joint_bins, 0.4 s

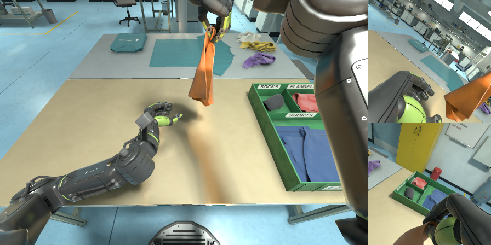R joints 122 -6 -110 46 87 -115 128, 584 -77 1262, 24 -6 -97, 4 -100 7, 0, tips 13 46 121, 21 56 125, 3 57 125, -12 50 122, -27 52 110. L joints 33 32 -61 138 -20 -83 140, 452 36 1077, 64 -71 -30, -74 -67 0, 36, tips 15 -21 124, 21 -73 126, 4 -72 125, -13 -73 122, -28 -75 109. Torso joints 475. Base. Head 0 50. Camera 101 1 1439, 64 0 -77, 0 -100 0

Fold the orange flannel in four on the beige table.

128 122 120 116 137 128 148 0 128 128 128 128 128 128 128 128 128 128 128 128 128 128 128 130 117 126 125 122 115 124 97 128 128 128 128 128 128 128 128 128 128 128 128 128 128 128 127 128 128 128 128 128
